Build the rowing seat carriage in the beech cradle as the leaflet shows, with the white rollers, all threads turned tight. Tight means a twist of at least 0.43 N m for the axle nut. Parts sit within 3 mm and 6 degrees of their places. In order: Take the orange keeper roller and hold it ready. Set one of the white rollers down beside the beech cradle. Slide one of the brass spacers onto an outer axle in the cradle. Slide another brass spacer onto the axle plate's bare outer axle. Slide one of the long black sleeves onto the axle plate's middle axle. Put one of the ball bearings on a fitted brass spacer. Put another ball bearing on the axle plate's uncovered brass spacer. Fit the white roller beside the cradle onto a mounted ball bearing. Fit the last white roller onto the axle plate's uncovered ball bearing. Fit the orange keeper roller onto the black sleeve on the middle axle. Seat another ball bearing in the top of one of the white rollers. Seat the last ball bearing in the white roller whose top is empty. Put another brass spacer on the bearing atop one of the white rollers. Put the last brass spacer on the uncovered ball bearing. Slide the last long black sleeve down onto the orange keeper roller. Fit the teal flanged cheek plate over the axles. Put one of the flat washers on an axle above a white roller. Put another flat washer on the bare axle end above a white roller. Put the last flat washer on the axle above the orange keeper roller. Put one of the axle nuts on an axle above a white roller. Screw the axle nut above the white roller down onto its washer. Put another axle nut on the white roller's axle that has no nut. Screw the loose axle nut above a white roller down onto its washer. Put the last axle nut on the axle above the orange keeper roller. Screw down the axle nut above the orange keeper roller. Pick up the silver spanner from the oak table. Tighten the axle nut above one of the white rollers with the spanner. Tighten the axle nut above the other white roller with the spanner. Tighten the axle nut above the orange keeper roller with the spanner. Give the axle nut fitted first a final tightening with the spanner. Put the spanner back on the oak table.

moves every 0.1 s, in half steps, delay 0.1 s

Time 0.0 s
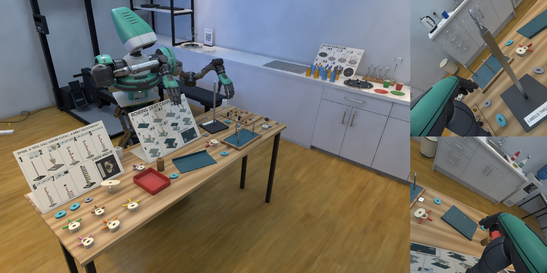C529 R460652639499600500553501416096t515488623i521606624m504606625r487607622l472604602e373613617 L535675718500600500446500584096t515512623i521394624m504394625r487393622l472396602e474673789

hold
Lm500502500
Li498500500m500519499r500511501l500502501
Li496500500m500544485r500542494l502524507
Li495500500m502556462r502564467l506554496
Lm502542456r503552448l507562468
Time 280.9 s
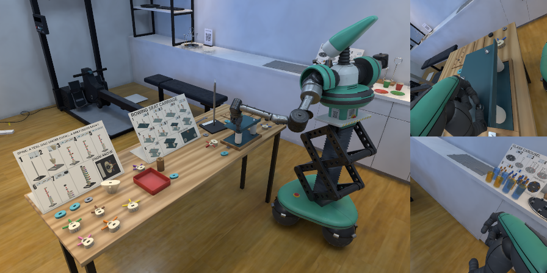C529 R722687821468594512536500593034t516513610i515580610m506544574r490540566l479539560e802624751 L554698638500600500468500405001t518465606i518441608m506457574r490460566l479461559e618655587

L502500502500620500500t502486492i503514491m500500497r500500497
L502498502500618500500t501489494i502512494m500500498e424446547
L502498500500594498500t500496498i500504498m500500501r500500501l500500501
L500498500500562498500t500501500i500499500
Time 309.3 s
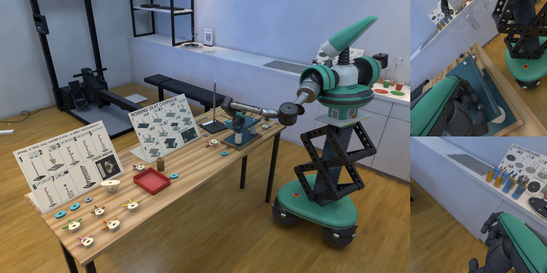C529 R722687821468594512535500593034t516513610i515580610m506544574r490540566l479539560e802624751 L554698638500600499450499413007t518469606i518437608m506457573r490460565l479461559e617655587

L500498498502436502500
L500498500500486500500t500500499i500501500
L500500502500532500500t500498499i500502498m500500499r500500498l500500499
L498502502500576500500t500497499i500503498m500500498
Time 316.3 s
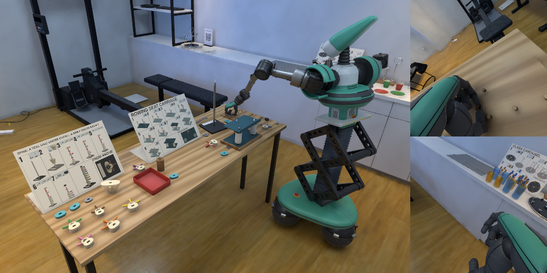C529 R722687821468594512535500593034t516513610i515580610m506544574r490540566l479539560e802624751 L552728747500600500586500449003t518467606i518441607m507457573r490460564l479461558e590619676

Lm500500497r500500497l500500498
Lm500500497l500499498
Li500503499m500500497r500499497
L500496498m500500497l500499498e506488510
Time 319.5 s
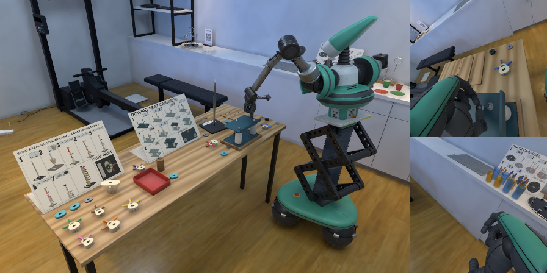C529 R722687821468594512536500593034t516513610i515580610m506544574r490540566l479539560e802625751 L579694668501600491483491402002t518466606i518442608m507456567r491459559l478459553e608573626

Le503490526
L504500500494500500500
hold
hold
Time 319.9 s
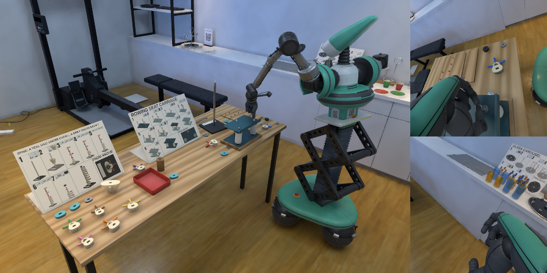C529 R722687821468594512535500593034t516513610i515580610m506544574r490540566l479539560e802625751 L581694667503598482483483403002t518466606i518442608m507456567r491459559l478459553e609572630

hold
L500502500
L500506498e494510486
L500510498e491512482
L500510498e491512484
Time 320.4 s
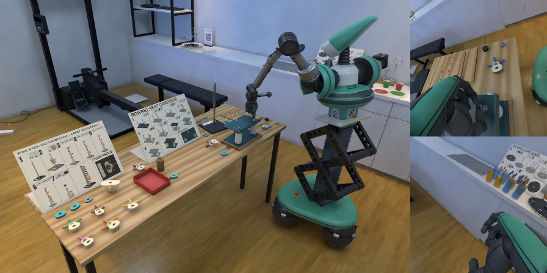C529 R722687821468594512535500593034t516513610i515580610m506544574r490540566l479539560e802625751 L581695667503598482482483403002t518466606i518442608m507456567r491459559l478459553e608573628

L500510500
L500510500
hold
Lt500498500i501504498r499499499
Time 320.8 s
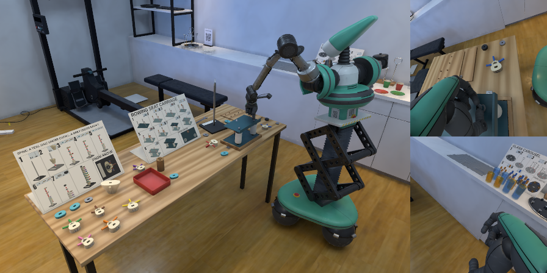C529 R722687821468594512536500593034t516513610i515580610m506544574r490540566l479539560e802625751 L581697667503598482483483403002t518466606i518442608m507456567r491459559l478459553e606575627

hold
hold
hold
L500500496520514501500t500497499i501505498
L500502496538532503500t500496498i501506497m500500498r500499499l500500499
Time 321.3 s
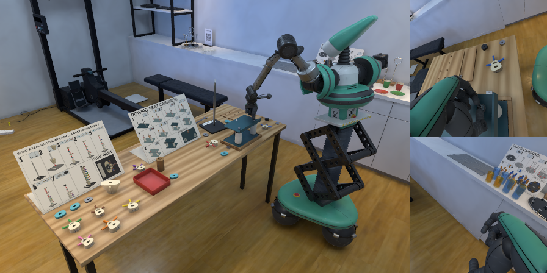C529 R722688821468594512536500593034t516513610i515580610m506544574r490540566l479539560e802624751 L581697667502599486480487403002t518466607i519442608m507456567r490458559l478459553e606576624

L502504498532568499500t500495498m500500497r500499498l500499498
L502504500514602499500
L502504502502620500500t500496499m500499498r500499498
L502504502500620500500t500497499i501505497r500500499
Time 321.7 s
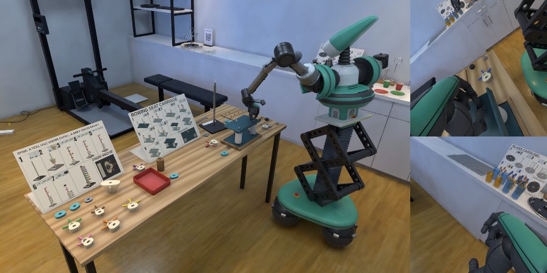C529 R722687821468594512536500593034t516513610i515580610m506544574r490540566l479539560e802624751 L581697668500600501434500425002t517466606i519442608m507456564r490457557l478458552e602582618

L502504500500596498500t500499500i500502500m500500501r500500501
L500504498500564498500t500501500i500499500l500500501
L500502498500514500500i500498500r500500501
L498502498498470500500t500503501i500498500
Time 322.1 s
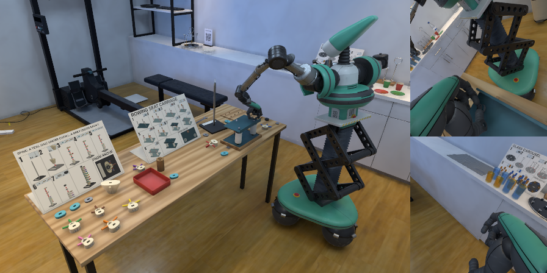C529 R722687821468594512536500593034t516513610i515580610m506544574r490540566l479539560e802625751 L582697668500600501404500472003t518466606i519441607m507455565r490457558l478458552e596588625

L498500498500426500500t500503500i500497500
L498500498500396500500t500503500i500496500
L498500498500380500500
L498498496500380500500t500497500i500503500m500501510r500503508l501503507
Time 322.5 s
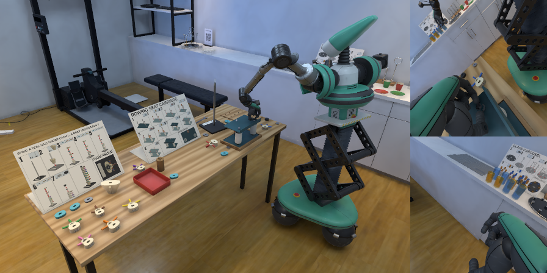C529 R722687821468594512535500594034t516513610i515580610m506544574r490540566l479539560e802624751 L581697668500600500441500419008t518470606i519437608m507455565r490457558l478458552e602584618

L500498496500404500500t500495500
L502500496500438500500
L500500500500486500500t500500499
L498500502500530500500t501495497i501507497m500500498r500499499l501499499
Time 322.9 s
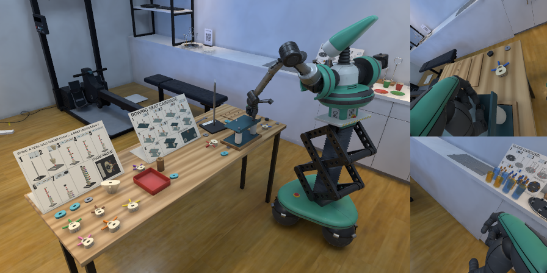C529 R722687821468594512536500593034t516513610i515580610m506544574r490540566l479539560e802624751 L581697667500600500483500401002t518466606i518440608m507457574r490460565l478461559e608581612

L500500504500576500500t502488493i503513492m500500497r500500497l501499498
L502500504500606500500t502483491i503516490m500500497l501499497e456522550
L504502502500620500500t502485492i501514491m500500497r500500497
L504502500502618500500t502488494i497513492
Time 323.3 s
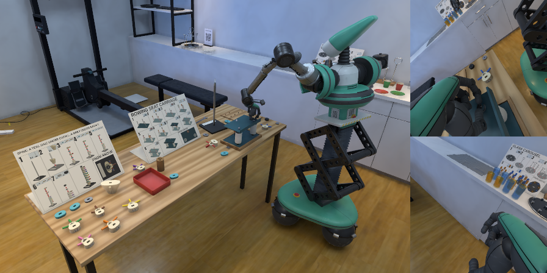C529 R722687821468594512535500593034t516513610i515580610m506544574r490540566l479539560e802625751 L581697668500600500426500433001t517465605i521442608m507456571r490460562l479460556e600584620

L502502502502594500500t501496498i501505498m500500501r500500501l500500501
L502502500500562500500t500501500i502500500
L500502498500514500500t500502501i501499500
L498502498500470500500t500503502i501498500
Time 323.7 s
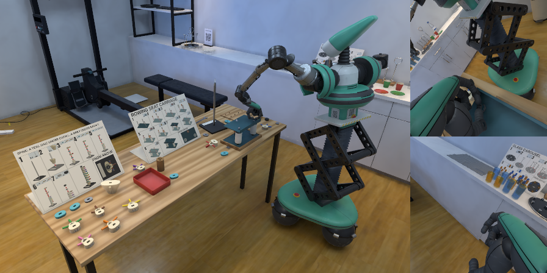C529 R722688821468594512536500593034t516513610i515580610m506544574r490540566l479539560e802625751 L582697668500600500404500472001t517465605i522441608m507457572r490460563l479460557e596588625

L498502498500424500500t501504501i502497500
L498500498500394500500t500503500i500495500m500500501r500500501l500500501e537470465
L498498498500380500500i499496500
L498498496500380500500t500497500i496500500m499500502r500500503l500501502
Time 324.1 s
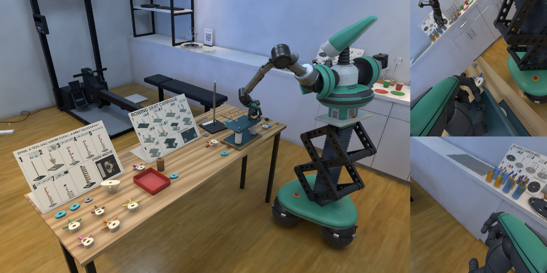C529 R722687821468594512536500593034t516513610i515580610m506544574r490540566l479539560e802625751 L581698668500600500440500420007t517469606i523437608m507457572r490460564l479460558e602583618

L500498496500404500500t500498499i495502499r500500502
L500500496500436500500t501492497i497508497m500500499r500499499l500500499
L500500498500486500500t500497500i498504500m500500501r500499500l500500501
L500500502500530500500t500496499i500504499m501500500l501500500
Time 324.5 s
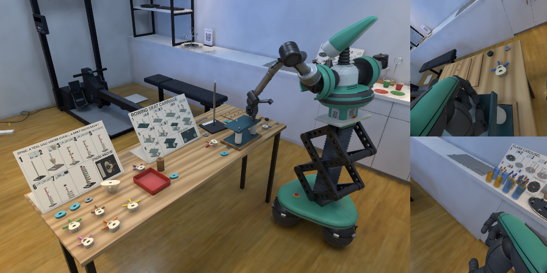C529 R722687821468594512536500593034t516513610i515580610m506544574r490540566l479539560e802625751 L581697667501600500484500401002t518465605i519440607m506457573r490460565l478461558e608581613

L500500504500576502500t501490495i502510494m500500498r500500498l501500498
L500500504500606502500t502486492i503513491m500500497
L502502504500620500500m500500497r500500497
L504502504500618498500t501488494i502512494
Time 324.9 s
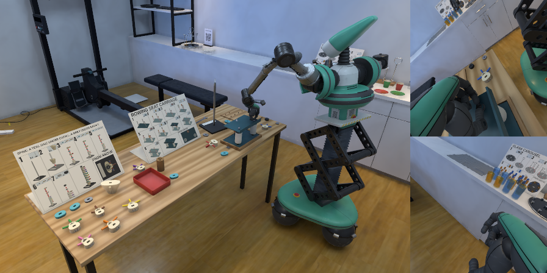C529 R722687821468594512536500593034t516513610i515580610m506544574r490540566l479539560e802625751 L581697668499600500426500433001t519464605i520441607m506457571r490459563l479461557e600585620

L504500502500596498500t500496498i500504498m500500501r500500501
L502500500500564500500t499501500i499500500l500500501
L502502500500516500500t499502501i499498500
L500502500500470500500t499503501i499497500
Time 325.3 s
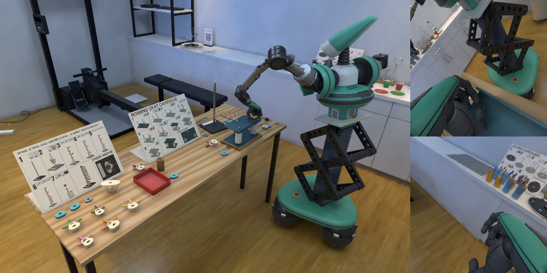C529 R722687821468594512536500593034t516513610i515580610m506544574r490540566l479539560e802625751 L582697668500600500403500474001t519465605i519440607m506457571r490460564l479461557e596588625

L498500498500424500500t500503502
L498498496500394500500t500503501
L498498496500380500500t500501499i500499500m500500501r500500501l500500501
L498498496500382500500t500496499i500502500m500500503r500500502l500500502
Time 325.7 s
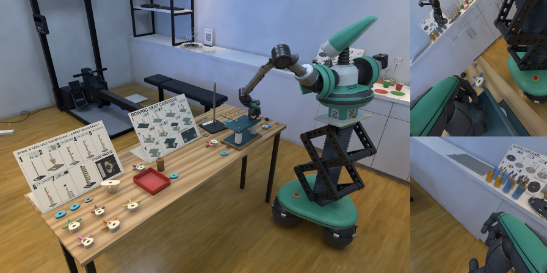C529 R722687821468594512535500594034t516513610i515580610m506544574r490540566l479539560e802625751 L581697668500600500441500419006t518469607i518438607m506457572r490460564l479461558e602584617

L500500496500404500500t500497499i500501500m500500502
L500500496500438500500t500492497i501507497m500500499r500500499l500500499
L500500500500486500500t499498500i500503500m500500501r500500501l500500501
L500500502500532502500t500496498i501505498m500500499r500500499l500500499
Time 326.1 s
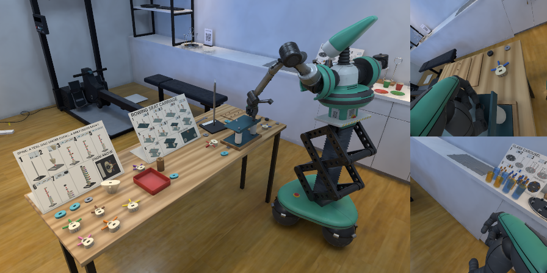C529 R722687821468594512536500593034t516513610i515580610m506544574r490540566l479539560e802625751 L581697667501600500483500401001t518464606i518440607m506457573r490460565l478461558e608581612

L500500504502576502500t501489494i502512494m500500497r500500498l501499498
L500500504502606500500t502483490i503516490e452524548
L502500504500620498500t502484490i503514491m500500497r500500497l501499497
L502502504500618500500t501487493i502512493m500500498
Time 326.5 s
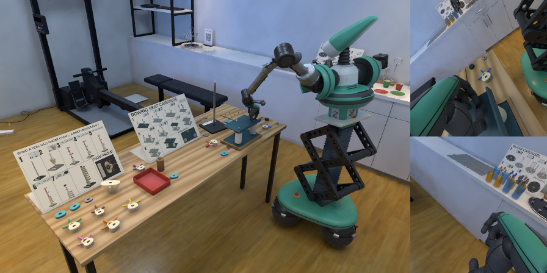C529 R722687821468594512535500593034t516513610i515580610m506544574r490540566l479539560e802624751 L581697668500600500426500433001t518464606i519441607m506457570r490460563l479460556e600585620

L502502502500596500500t500496498i500504498m500500501r500500501l500500501
L502500502500564500500t499501500i500499500
L500502500500514500500t500502500
L500502500500470500500t500503500i500497500
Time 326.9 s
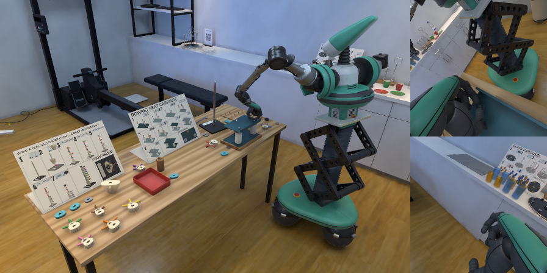C529 R722688821468594512536500593034t516513610i515580610m506544574r490540566l479539560e802625751 L582697668500600500404500472002t518465606i518440607m507457571r490460564l479460557e596589625

L500500498500426500500t500504502i500497500
L498498498500396500500t500503500
L498498496500380500500m500500501
L498498496500380500500t499497500i500502501m500500503r500500502l500501502
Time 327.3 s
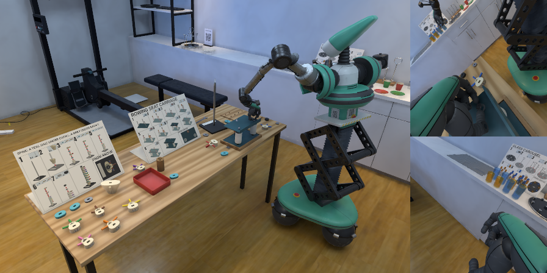C529 R722687821468594512535500593034t516513610i515580610m506544574r490540566l479539560e802624751 L581697668500600500441500420007t518469606i518437607m506457571r490459564l479460557e602584617

L500500496500404500500t499495500i500504500
L500500496500438500500i500504500
L500500498500486500500t500497498i500504498
L500500502500530500500t502491495i502509495m500500498r500500498l500499498
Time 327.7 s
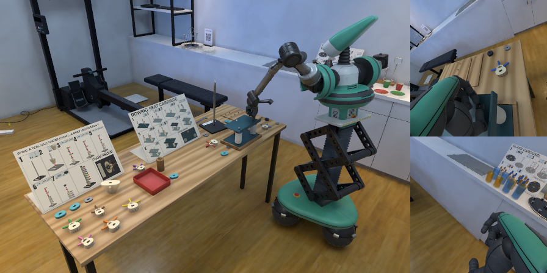C529 R722687821468594512536500593034t516513610i515580610m506544574r490540566l479539560e802624751 L581697667500600500484500401002t517465606i518440608m507457574r490460566l479461559e608581612

L500500504500576500500t502485490i503515490m500500497r500500497l501500497
L502500504500606500500t502484490i503515490m500500497l501500497
L504500504500620500500t502483491i503515491m500500497r500500497l501499498e452530552
L504500502500618500500t501488494i501512494l500500499
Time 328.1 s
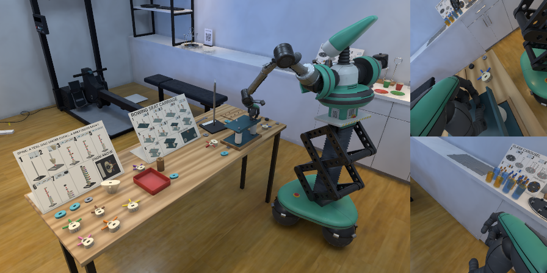C529 R722687821468594512536500593034t516513610i515580610m506544574r490540566l479539560e802624751 L581697667500600500426500433001t518465606i519441607m507457570r490460562l479460556e600585620

L502500502502596500500t501496498i501504498m500500501r500500501
L502500502500562500500t500501500i501500500l500501501
L500500498500514500500t500502500i499498499
L500500498500468500500t500503500i500497500l500500501
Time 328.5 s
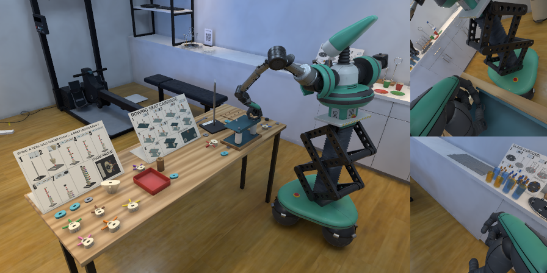C529 R722688821468594512536500593034t516513610i515580610m506544574r490540566l479539560e802624751 L582697668500600500403500474001t518465606i520441608m507457571r491460563l479461556e596589624

L500500498500424500500t500503502i500497500
L498500498500396500500t500502500i500497500
L498498498500380500500t500502500i499498500m500500502r500500501l500500501
L498498496500384500500i499499500r500500502l500500502
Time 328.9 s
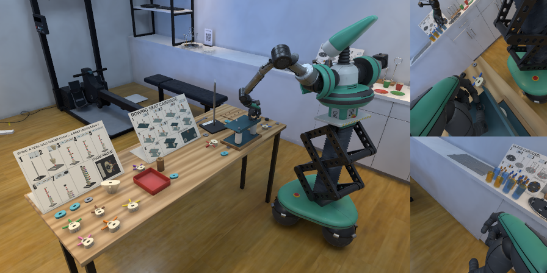C529 R722687821468594512535500594034t516513610i515580610m506544574r490540566l479539560e802624751 L581698668500600500432500426006t518468606i520437607m507457571r490460563l479461557e599586619

L498500496500424500500t499502500i498499500m500500502
L500500498500470500500
Lm500500501r500500501l500500501
hold
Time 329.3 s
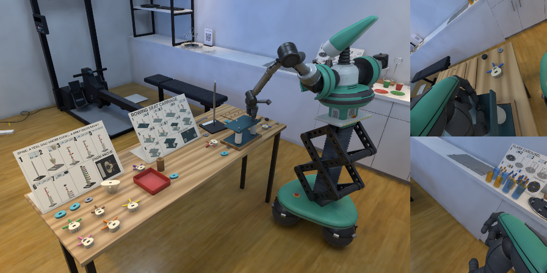C529 R722687821468594512536500593034t516513610i515580610m506544574r490540566l479539560e802624751 L581697667501600500471500404008t517470606i518436607m507457573r490460565l479461559e606582613

L500500500500496500500t500497500i500502500
L500498498500480502500t500495500i500504500
L500498498500468502500
L500500500500492502500i500504500
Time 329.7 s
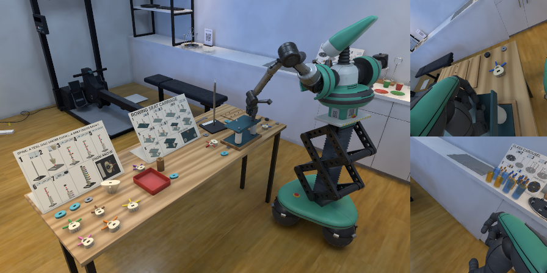C529 R722687821468594512535500593034t516513610i515580610m506544574r490540566l479539560e802624751 L581697667500600500483500402003t517466606i518439607m507457574r491460566l478461559e608581611

L500500502500532500500
L500500504500576500500t500502500i500500501
L500500504500604500500t501496497i501506497m500500499r500500499l501500499
L502502504500620500500t501498498i501504498m500500497r500500497l501500498e452532552
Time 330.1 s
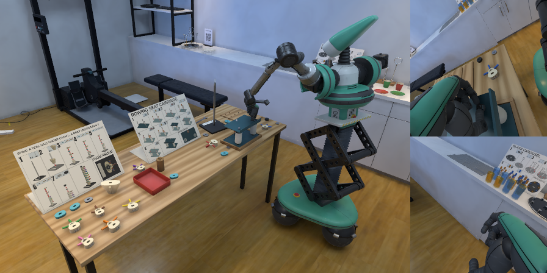C529 R722687821468594512536500593034t516513610i515580610m506544574r490540566l479539560e802624751 L581697668499600500442500418002t518466606i518441608m507457574r491460566l479461559e602583617

L502502502500618498500t500499499i500502498m500500498r500500498
L502500500500596498500t500500501i500500499
L502500500500562500500t500503501i500497500m500500502r499500501l500500501
L500500498498514500500t499504502i499496501r499500502l500500502
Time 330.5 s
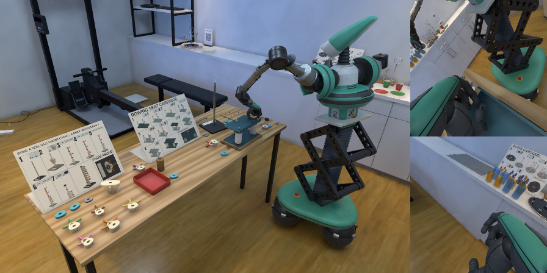C529 R722687821468594512536500593034t516513610i515580610m506544574r490540566l479539560e802625751 L582697668500600501404500472003t518467606i518440607m507457572r490460564l479461558e596589624

L500500498498468500500t499504500i499496501
L498500498500424500500t500502500m500499501
L498498498502394500500r500500501
L498498496502380500500
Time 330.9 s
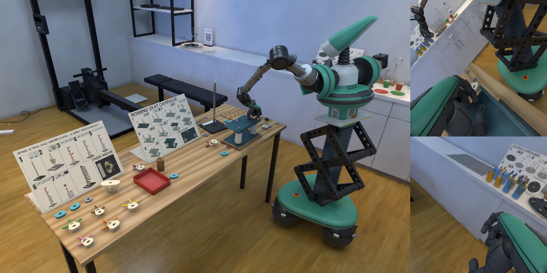C529 R722687821468594512535500594034t516513610i515580610m506544574r490540566l479539560e802625751 L581698668500600500425500434009t518470606i518436608m507456574r490460566l479461559e600586619

L498498496500382500500t500497500i500503500
L500500496500404500500t500495500i501505500
L500500496500436500500i501505500
L500500500500486500500
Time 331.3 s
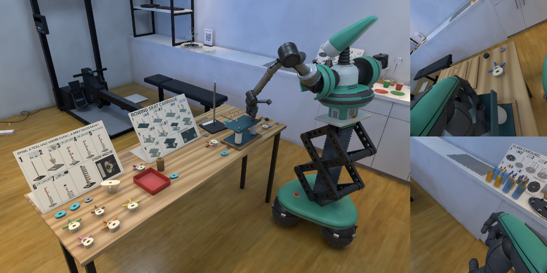C529 R722687821468594512535500593034t516513610i515580610m506544574r490540566l479539560e802625751 L581697667500600500483500401004t518467607i518440608m507456574r490460566l479461559e608581611

L500500502500532500500t500500499i500503499
L500500504500576500500t501493495i502510494m500500498r500500497l500500498
L502500504500606500500t502485491i503516490m500500497
L502500502500620500500m500500497r500500497l501500497
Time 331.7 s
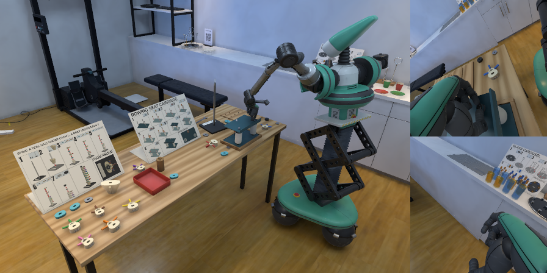C529 R722687821468594512536500593034t516513610i515580610m506544574r490540566l479539560e802625751 L581697668500600500451500413002t518466605i519442607m507456573r490460565l479461558e605582614

L504502500500618500500t501490495i502511494e456532550
L502502500500594500500t500497498i500504498m500500501r500500501l500500501
L502502498500562500500t499501500i499500500m500500502
L500502498500514500500t499502501i499499500
